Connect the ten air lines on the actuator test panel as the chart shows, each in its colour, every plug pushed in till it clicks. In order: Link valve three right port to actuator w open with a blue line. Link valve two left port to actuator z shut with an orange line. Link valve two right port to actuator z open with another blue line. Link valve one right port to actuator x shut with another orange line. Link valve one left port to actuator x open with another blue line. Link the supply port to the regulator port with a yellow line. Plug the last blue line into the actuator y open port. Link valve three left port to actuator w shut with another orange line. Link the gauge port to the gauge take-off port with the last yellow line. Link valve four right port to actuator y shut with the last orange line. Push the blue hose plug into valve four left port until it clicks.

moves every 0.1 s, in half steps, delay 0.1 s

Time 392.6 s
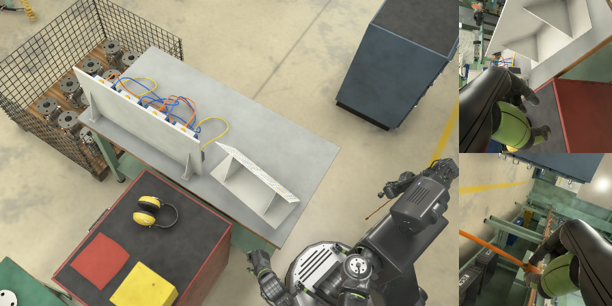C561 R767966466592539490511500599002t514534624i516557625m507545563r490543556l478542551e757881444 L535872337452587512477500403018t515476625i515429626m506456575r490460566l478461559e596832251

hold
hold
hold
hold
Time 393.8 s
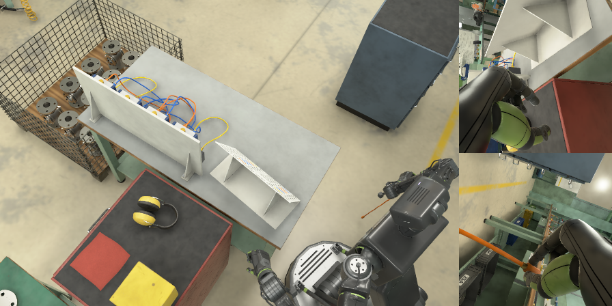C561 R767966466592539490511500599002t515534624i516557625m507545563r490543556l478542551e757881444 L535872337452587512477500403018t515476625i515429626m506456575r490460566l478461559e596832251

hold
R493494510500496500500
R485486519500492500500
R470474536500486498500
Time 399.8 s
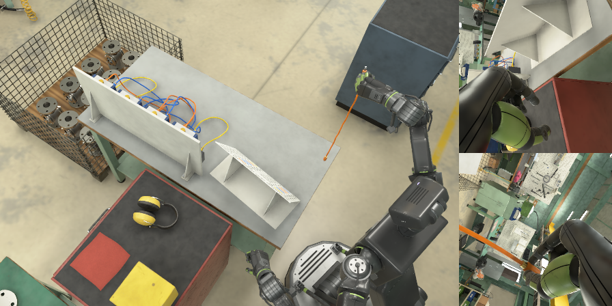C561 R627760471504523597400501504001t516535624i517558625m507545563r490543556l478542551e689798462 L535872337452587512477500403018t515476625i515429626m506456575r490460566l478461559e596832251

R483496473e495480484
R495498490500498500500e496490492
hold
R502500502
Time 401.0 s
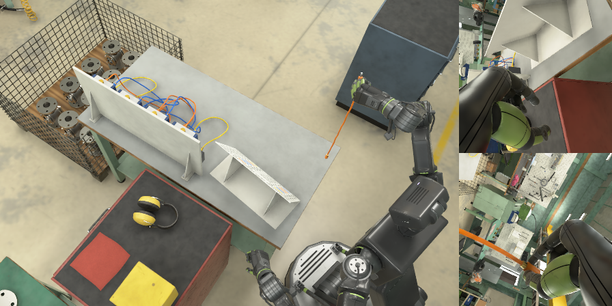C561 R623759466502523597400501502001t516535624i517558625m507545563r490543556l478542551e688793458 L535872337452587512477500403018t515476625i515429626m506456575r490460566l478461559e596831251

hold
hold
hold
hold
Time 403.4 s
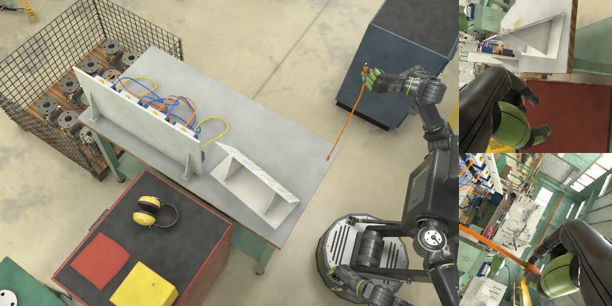C561 R632759477455523587411500454001t516535624i517558625m507545563r490543556l478542551e692793499 L615872321452587487526500403018t515476625i515429626m506456575r490460566l478461559e704831273

B486429570
B486427571
B485426573
B485426572
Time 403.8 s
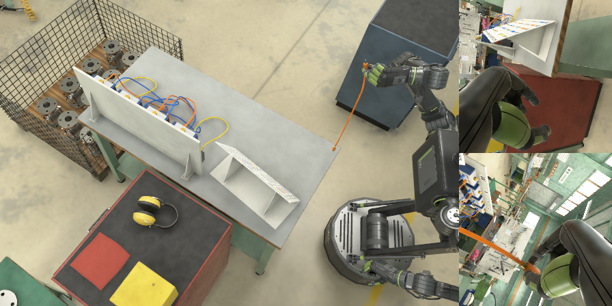C561 R633759482438522575423501437001t516535624i517558625m507545563r490543556l478542551e688793517 L649872327456587478545500411018t515476625i515429626m506456575r490460566l478461559e747831298

B485425573
B485425573
B485426574
B486426573
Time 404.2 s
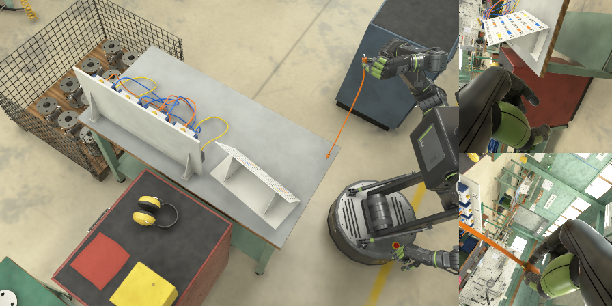C561 R633759489423522560438500421001t516535624i517558625m507545563r490543556l478542551e679793534 L683872341461587468564500423018t515476625i515429626m506456575r490460566l478461559e784831333

B486427571
B486428570
B486430569
B486432568
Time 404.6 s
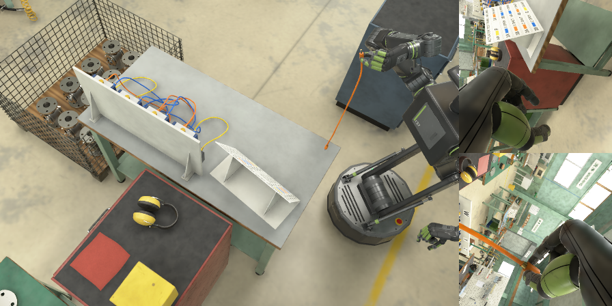C561 R632759495412522542457500410001t516535624i517558625m507545563r490543556l478542551e667793549 L712872361469587461579500438018t515476625i515429626m506456575r490460566l478461559e813832375

B486434566
B486435564
B487438561
B488441557
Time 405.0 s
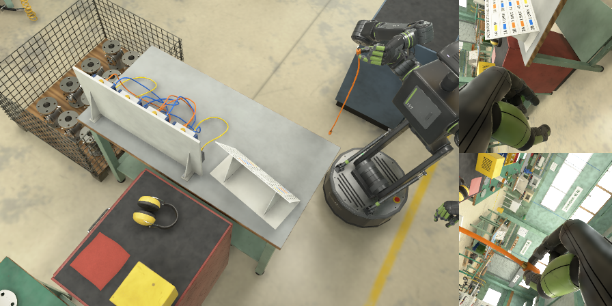C561 R630759500406522524475501403001t516535624i517558625m507545563r490543556l478542551e654792560 L735872384477587456589500455018t515476625i515429626m506456575r490460566l478461559e831832419

B488445554
B488447552
B489451549
B490455545
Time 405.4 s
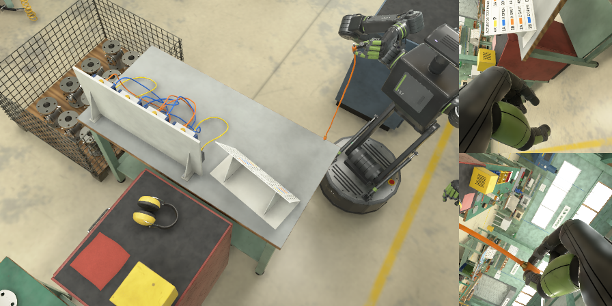C561 R627759504403523509491500400001t516535624i517558625m507545563r490543556l478542551e641793567 L749872406485587453595500470018t515476625i515429626m506456575r490460566l478461559e839832457

B491459540
B491462537
B492467533
B493472528
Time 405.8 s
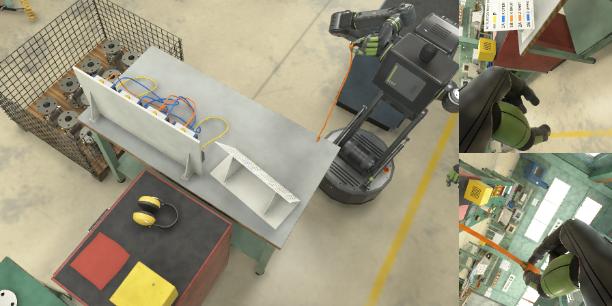C561 R625759506403523497503500400001t516535624i517558625m507545563r490543556l478542551e630793571 L758872424491587451598500482018t515476625i515429626m506456575r490460566l478461559e841832487

B494476524
B495480519
B496485515
B498490510
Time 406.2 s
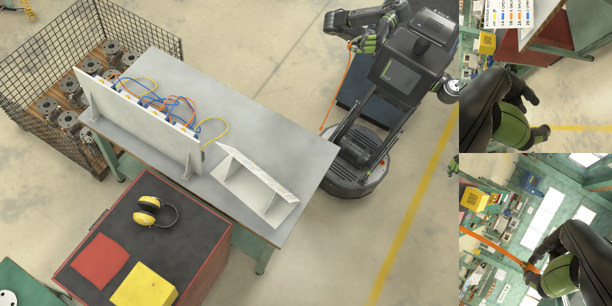C561 R623759508403523491510500400001t516535624i517558625m507545563r490543556l478542551e624793573 L762872435494587450599500488018t515476625i515429626m506456575r490460566l478461559e840832504

B499495505
B500497502
B501492501
B502483501
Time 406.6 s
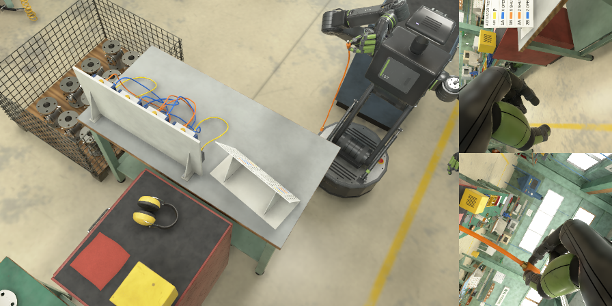C561 R623759508403522489511501401001t516535624i517558625m507545563r490543556l478542551e622793573 L762872437495587451599500490018t515476625i515429626m506456575r490460566l478461559e839832509

B503474502
B505466503
B506458504
B507451505
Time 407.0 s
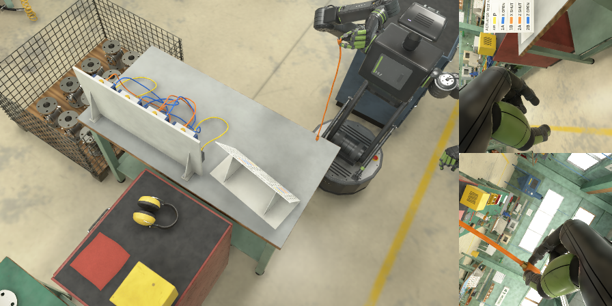C561 R613759514403522489512500401001t516535624i517558625m507545563r490543556l478542551e613793579 L753872444495587450600500490018t515476625i515429626m506456575r490460566l478461559e831831515

B508445506
B509439506
B509435506
B509433506
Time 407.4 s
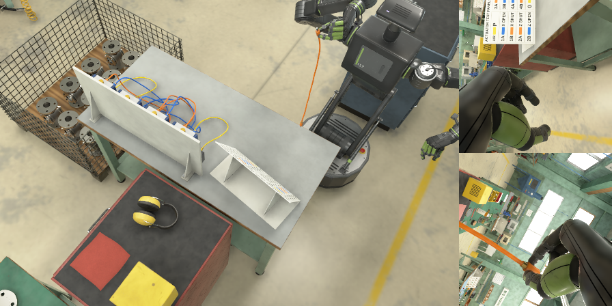C561 R593759525403522487514501401001t516535624i517558625m507545563r490543556l478542551e593793589 L734872457496587450600500492018t515476625i515429626m506456575r490460566l478461559e812831530

B510431507
B510431507
B510432507
B509433507
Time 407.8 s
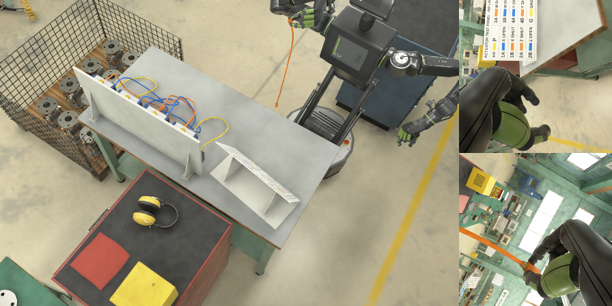C561 R568759539404523485516500401001t516535624i517558625m507545563r490543556l478542551e568793602 L711872474497587450600500494018t515476625i515429626m506456575r490460566l478461559e788831547

B509437506
B508441506
B508446505
B507452505
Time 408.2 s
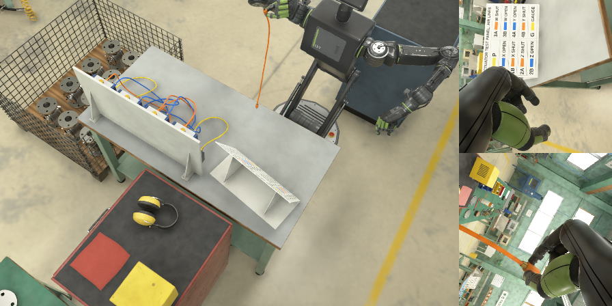C561 R546759550404523483518500402001t516535624i517558625m507545563r490543556l478542551e544792614 L690872488498587450600500496018t515476625i515429626m506456575r490460566l478461559e765832563

B506459504
B504466504
B503475502
B502485501
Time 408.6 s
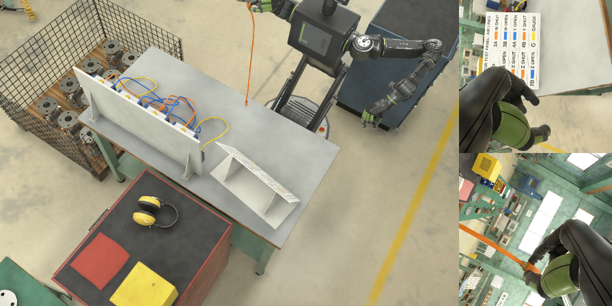C561 R532759557404523482519500402001t516535624i517558625m507545563r490543556l478542551e528793621 L676872497499587450600500497018t515476625i515429626m506456575r490460566l478461559e750831574

B501493501
hold
hold
hold
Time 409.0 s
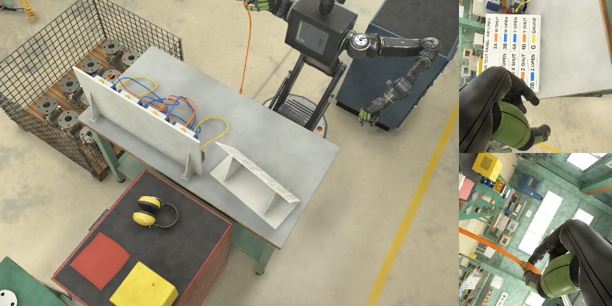C561 R530759558404523482519501402001t516535624i517558625m507545563r490543556l478542551e525793623 L675872498499587450600500497018t515476625i515429626m506456575r490460566l478461559e746831576

hold
hold
L496496504
hold
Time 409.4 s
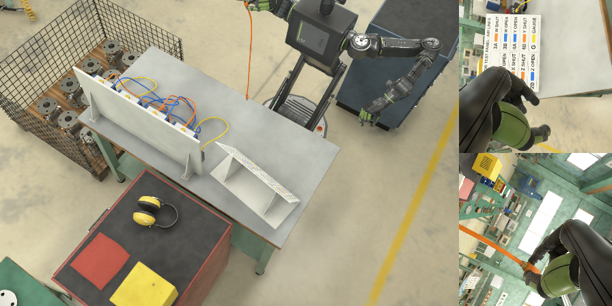C561 R530759558404523482519500402001t516535624i517558625m507545563r490543556l478542551e525793623 L675872498499587450600500497018t515476625i515429626m506456575r490460566l478461559e746831576

hold
hold
hold
hold
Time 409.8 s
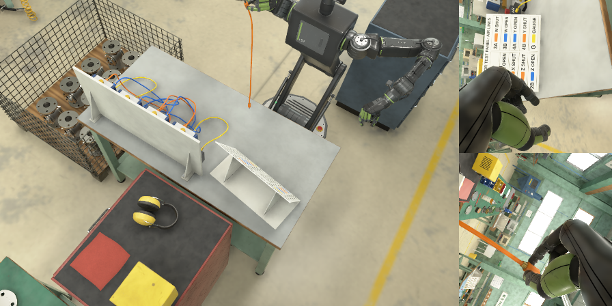C561 R531759558404523482519501402001t516535624i517558625m507545563r490543556l478542551e525793623 L675872498499587450600500497018t515476625i515429626m506456575r490460566l478461559e746831576

hold
hold
hold
hold
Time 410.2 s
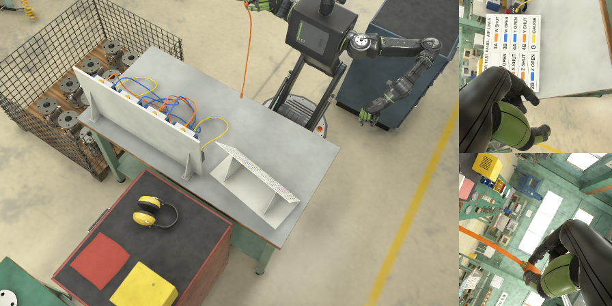C561 R530759558404523482519500402001t516535624i517558625m507545563r490543556l478542551e525793623 L675872498499587450600500497018t515476625i515429626m506456575r490460566l478461559e746831576

hold
hold
hold
hold
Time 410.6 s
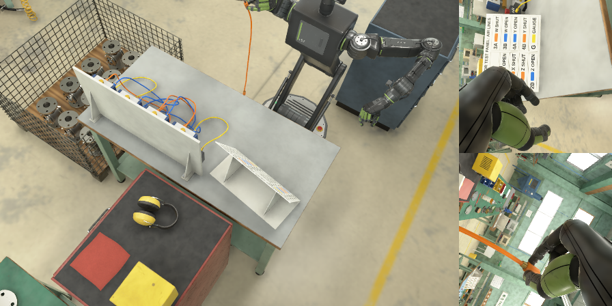C561 R531759558404523482519501402001t516535624i517558625m507545563r490543556l478542551e525793623 L675872498499587450600500497018t515476625i515429626m506456575r490460566l478461559e746831576

hold
hold
hold
hold
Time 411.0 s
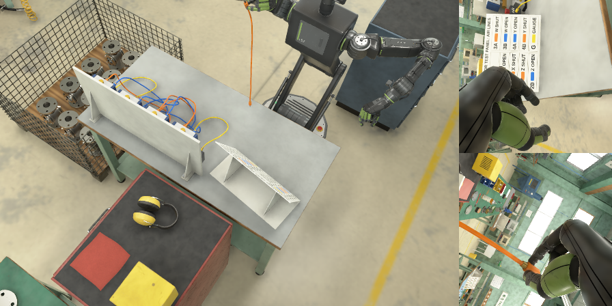C561 R531759558404523482519501402001t516535624i517558625m507545563r490543556l478542551e525793623 L675872498499587450600500497018t515476625i515429626m506456575r490460566l478461559e746831576

hold
hold
hold
hold
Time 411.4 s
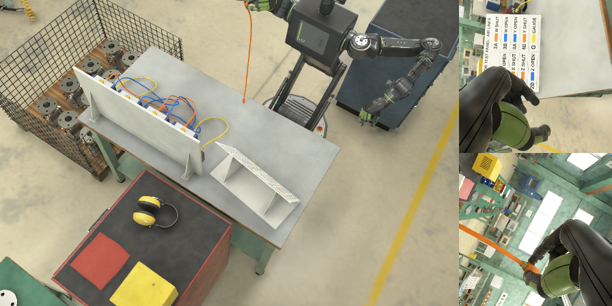C561 R531759558404523482519501402001t516535624i517558625m507545563r490543556l478542551e525793623 L675872498499587450600500497018t515476625i515429626m506456575r490460566l478461559e746831576

hold
hold
hold
hold
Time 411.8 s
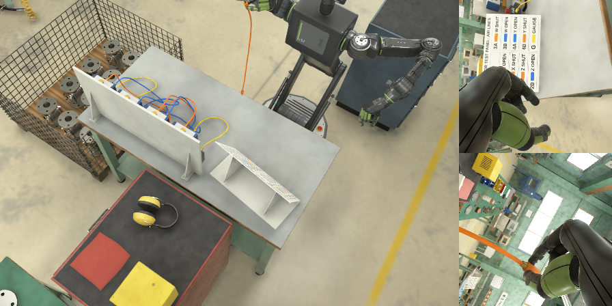C561 R530759558404523482519501402001t516535624i517558625m507545563r490543556l478542551e525793623 L675872498499587450600500497018t515476625i515429626m506456575r490460566l478461559e746831576

hold
hold
hold
hold
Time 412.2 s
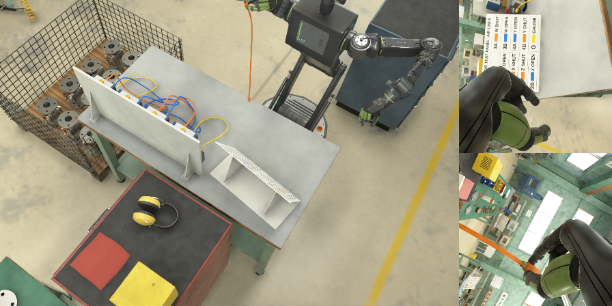C561 R530759558404523482519501402001t516535624i517558625m507545563r490543556l478542551e525793623 L675872498499587450600500497018t515476625i515429626m506456575r490460566l478461559e746831576

Rt503514496
hold
hold
hold
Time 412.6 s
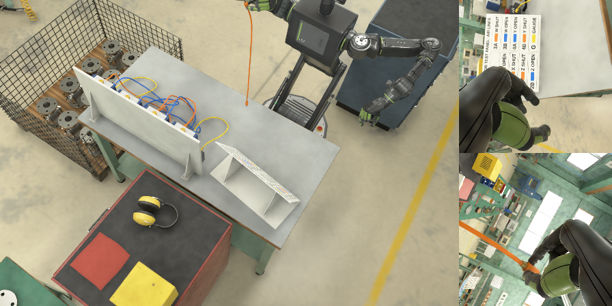C561 R530759558404523482519501402002t517534624i517557625m507545563r490543556l478542551e525793623 L675872498499587450600500497018t515476625i515429626m506456575r490460566l478461559e746831576

hold
hold
hold
hold
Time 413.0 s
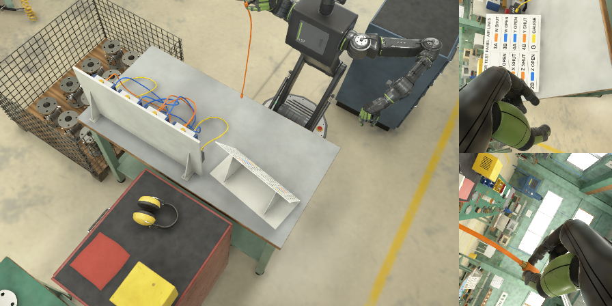C561 R530759558404523482519501402002t517534624i517557625m507545563r490543556l478542551e525793623 L675872498499587450600500497018t515476625i515429626m506456575r490460566l478461559e746831576

hold
hold
hold
Rt501515495i501486495
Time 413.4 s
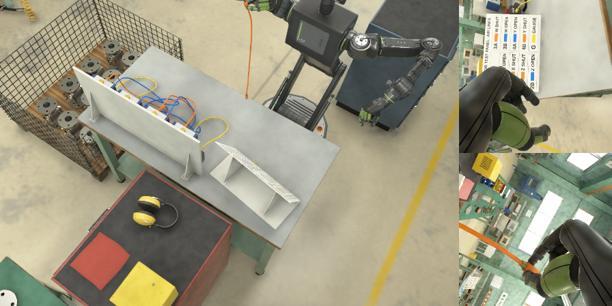C561 R530759558404523482519501402002t517534624i517557625m507545563r490543556l478542551e525793623 L675872498499587450600500497018t515476625i515429626m506456575r490460566l478461559e746831576

hold
hold
hold
hold
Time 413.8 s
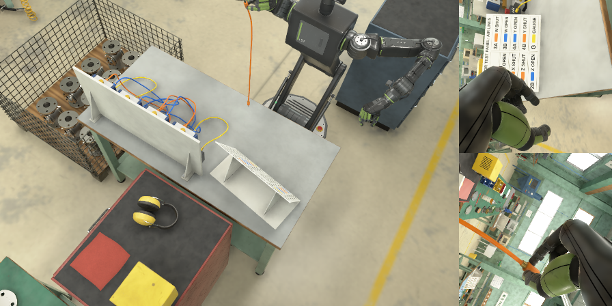C561 R531759558404523482519501402002t516534624i516557625m507545563r490543556l478542551e525793623 L675872498499587450600500497018t515476625i515429626m506456575r490460566l478461559e746831576

hold
hold
hold
hold
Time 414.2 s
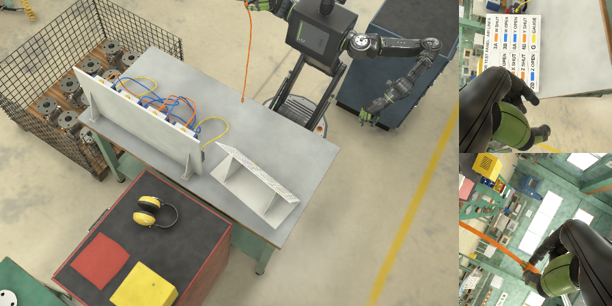C561 R530759558404523482519501402002t516534624i516557625m507545563r490543556l478542551e525793623 L675872498499587450600500497018t515476625i515429626m506456575r490460566l478461559e746831576

hold
hold
hold
hold
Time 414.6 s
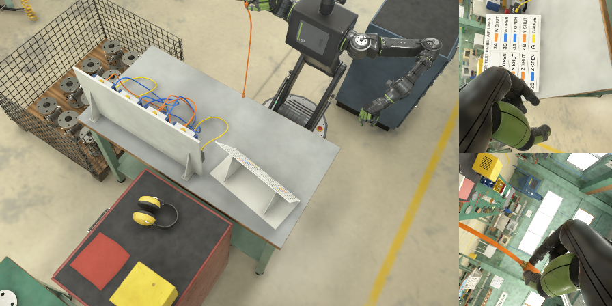C561 R530759558404523482519501402002t516534624i516557625m507545563r490543556l478542551e525793623 L675872498499587450600500497018t515476625i515429626m506456575r490460566l478461559e746831576

Rt500515495
hold
hold
hold
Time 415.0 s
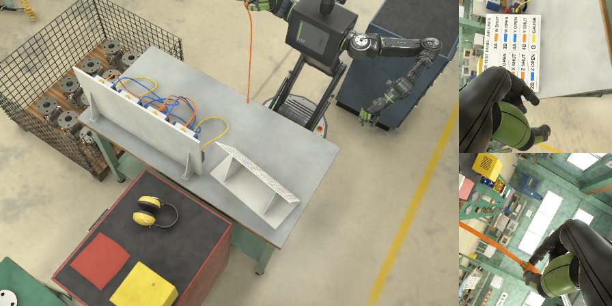C561 R530759558404523482519501402002t516534624i516557625m507545563r490543556l478542551e525793623 L675872498499587450600500497018t515476625i515429626m506456575r490460566l478461559e746831576

hold
hold
hold
hold
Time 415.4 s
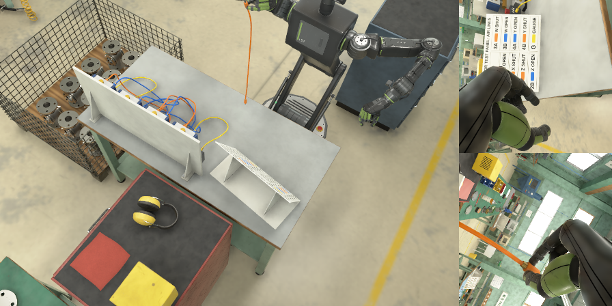C561 R530759558404523482519501402002t515534624i516558625m507545563r490543556l478542551e525793623 L675872498499587450600500497018t515476625i515429626m506456575r490460566l478461559e746831576

hold
hold
hold
hold
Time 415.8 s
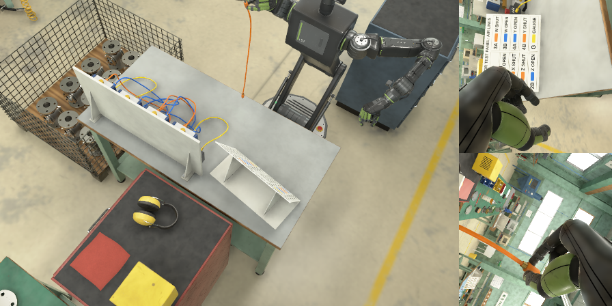C561 R530759558404523482519501402002t515534624i516558625m507545563r490543556l478542551e525793623 L675872498499587450600500497018t515476625i515429626m506456575r490460566l478461559e746831576

hold
hold
hold
R504502498
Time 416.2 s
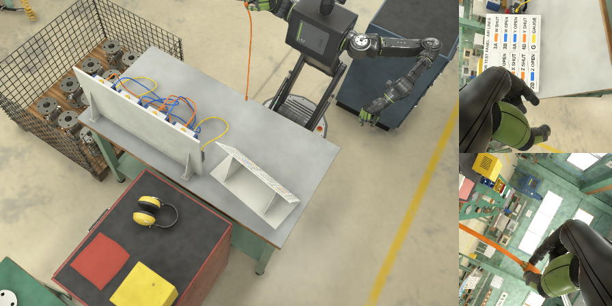C561 R530759558404523482519501402002t515534624i516558625m507545563r490543556l478542551e525793623 L675872498499587450600500497018t515476625i515429626m506456575r490460566l478461559e746831576

R513506491500498498500
R525512479500498496500e514488495
R536516470500498496500e521482491
R546518465500496496500
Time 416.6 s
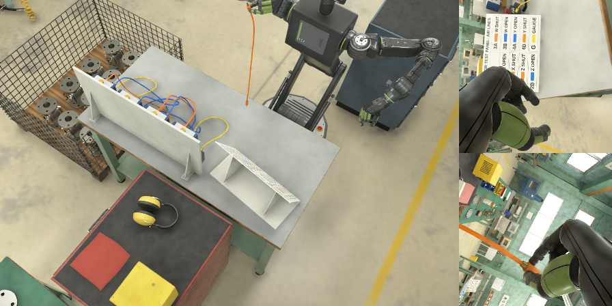C561 R534761555405524481520500402002t515534624i516558625m507545563r490543556l478542551e526792622 L675872498499587450600500497018t515476625i515429626m506456575r490460566l478461559e746832576

R548520461500496494500
R548522459500496494500
R546524461500496494500
R532528472500498494500e519496483
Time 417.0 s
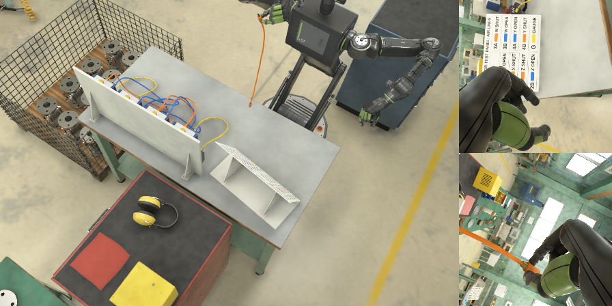C561 R546766546406528478522500403002t515535624i516558625m507545563r490543556l478542551e532790616 L675872498499587450600500497018t515476625i515429626m506456575r490460566l478461559e746831576

R511536487500502496500e506494502
R479546509500510498500e485498523
R454558527500514498500e468504536
R438564537500516498500e461506550
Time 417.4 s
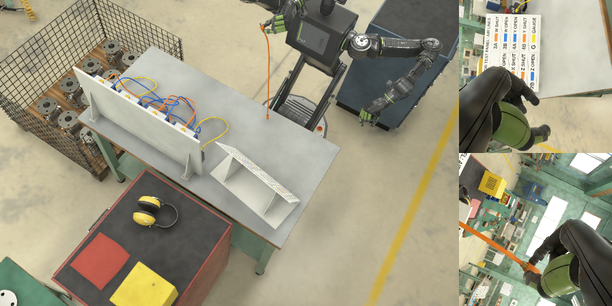C561 R546775544406530483518500402002t515535624i516558625m507545563r490543556l478542551e532790615 L675872498499587450600500497018t515476625i515429626m506456575r490460566l478461559e746831576

R430566540500518498500e459512550
R427566544500520500500e463510554
R429564544500520500500e463516550
R429560546500518498500e461528546
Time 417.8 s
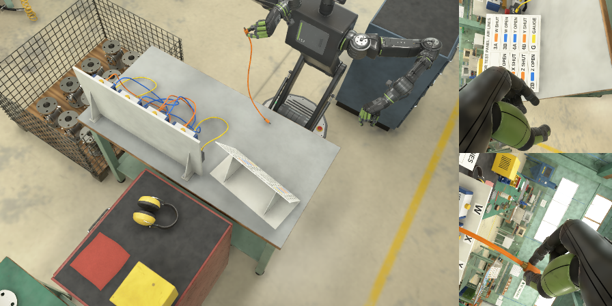C561 R531790553405530496504500400001t515535624i516558625m507545563r490543556l478542551e523792627 L675872498499587450600500497018t515476625i515429626m506456575r490460566l478461559e746831576

R427560548500516498500
R425558550500516500500
R425560550500518500500
R425560550500516498500
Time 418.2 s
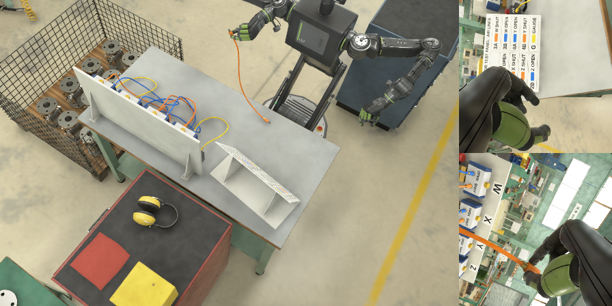C561 R515803563405530508492500400001t515535624i516558625m507545563r490543556l478542551e514800637 L675872498499587450600500497018t515476625i515429626m506456575r490460566l478461559e746832576

R427560548500516496500
R429564546500516496500e475540553
R431566546500514496500
R431566546498514494500
